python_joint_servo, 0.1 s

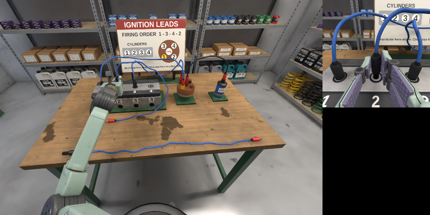R joints -68 56 64 111 151 51 -28, 902 156 160, 98 -1 -21, -1 -100 0, 19. Torso joints 603. Base. Head -6 42. Camera 239 -9 539, 74 -8 -66, -11 -99 0
arm.servo_j([-1.190, 0.976, 1.123, 1.943, 2.642, 0.891, -0.497])
arm.gripper.move(0.019)
torso.move(0.603)
base.move(0.000, 0.000, 0.000)
head.move(-0.106, 0.726)

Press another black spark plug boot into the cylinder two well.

arm.servo_j([-1.199, 0.970, 1.143, 1.939, 2.653, 0.873, -0.505])
arm.gripper.move(0.000)
